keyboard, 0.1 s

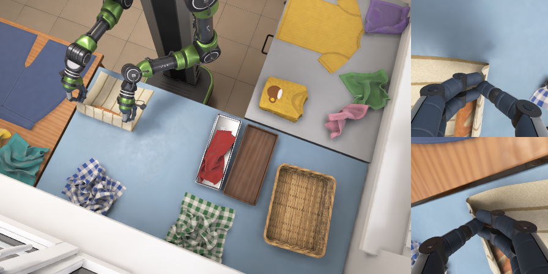R -590 1188 466, -13 94 -33, 56 34 75, 0, tips 0 -3 142, 12 4 145, -12 2 145. L -344 1189 372, -12 94 -32, -28 -35 -90, 0, tips 0 6 143, 12 -6 145, -12 -6 145. Base. Camera 1268, 1 97 23, 100 -1 0

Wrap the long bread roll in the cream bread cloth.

R> d2 f4 w4 k1 L> d1 f3 w3 k1
